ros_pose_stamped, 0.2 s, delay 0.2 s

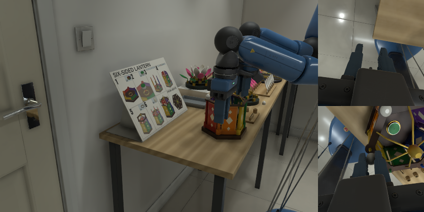R 344 96 195, 0 -1 -100, 86 -50 1, 16. L 337 370 191, 1 0 -100, 0 -100 0, 31. Base. Camera 126 1092 489, 48 -81 -34, -86 -51 0
right_pose: {position: {x: 0.3436, y: 0.0963, z: 0.1952}, orientation: {x: 0.867, y: 0.499, z: 0.000, w: 0.003}}
right_gripper: {position: 0.0163}
left_pose: {position: {x: 0.3366, y: 0.3700, z: 0.1909}, orientation: {x: -1.000, y: 0.002, z: -0.003, w: 0.001}}
left_gripper: {position: 0.0310}
base: {forward: 0.0000, left: 0.0000, turn_left: 0.000}

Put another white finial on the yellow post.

right_pose: {position: {x: 0.3430, y: 0.0985, z: 0.1807}, orientation: {x: 0.867, y: 0.498, z: -0.002, w: 0.002}}
right_gripper: {position: 0.0004}
left_pose: {position: {x: 0.3366, y: 0.3695, z: 0.1911}, orientation: {x: -1.000, y: 0.002, z: -0.003, w: 0.001}}
base: {forward: 0.0000, left: -0.0001, turn_left: 0.000}
